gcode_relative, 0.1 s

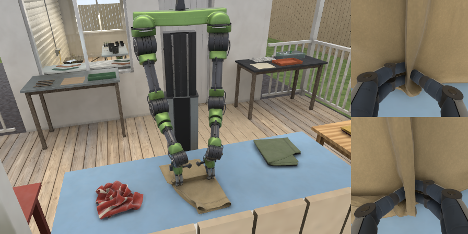R 451 -75 817, 0 0 -100, 99 17 0, 3, tips 0 -10 142, 12 10 144, -12 10 144. L 415 119 818, 0 0 -100, -99 -17 0, 2, tips 0 9 143, 12 -11 145, -12 -10 145. Base. Camera 1624 -131 1857, -89 4 -45, 7 100 -4

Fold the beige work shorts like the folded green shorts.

T1 G91 G1 X0.3 Y-0.4 Z1.4 A0.1 B-0.5 C0.0 S0.0
T2 G91 G1 X-0.3 Y0.0 Z1.4 A0.0 B-0.3 C0.0 S0.0
